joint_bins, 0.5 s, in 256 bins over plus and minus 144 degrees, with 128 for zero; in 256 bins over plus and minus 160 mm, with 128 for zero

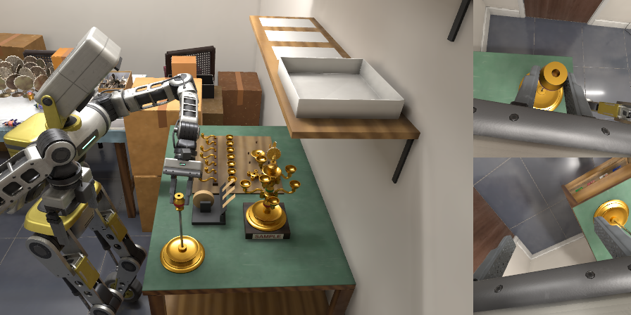R joints 155 74 -114 119 -55 115 -131, 280 -319 348, 0 0 -100, 0 100 0, 110. L joints 107 22 -99 96 -64 45 -17, 442 -91 247, 7 -67 -74, -99 -10 0, 33. Torso joints 433. Base. Camera 735 -818 966, -14 80 -58, 98 21 5

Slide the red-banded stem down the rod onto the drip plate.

128 128 128 128 128 128 128 255 125 128 125 129 124 124 128 0 128 128 128 128
